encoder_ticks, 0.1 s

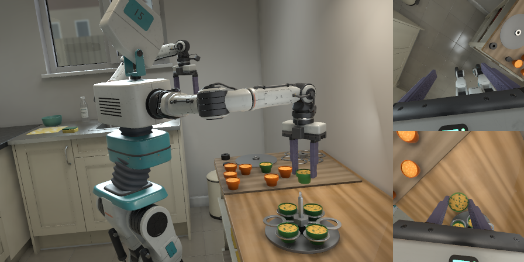R joints 72 110 -75 90 96 -88 -20, 245 -655 975, 1 0 -100, 2 -100 0, 53. L joints 126 27 -99 91 -58 98 -116, 428 104 1166, 0 0 -100, 0 -100 0, 128. Torso joints 384. Base. Camera -697 -1199 1373, 65 73 -22, 73 -68 -8
2867,3301,1196,3076,3144,1047,1819,53,3483,2352,926,3083,1391,3158,728,128,384,0,0,2048

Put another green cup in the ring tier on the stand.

2863,3331,1180,3004,3153,1055,1708,50,3484,2351,926,3083,1391,3158,728,128,384,0,0,2048
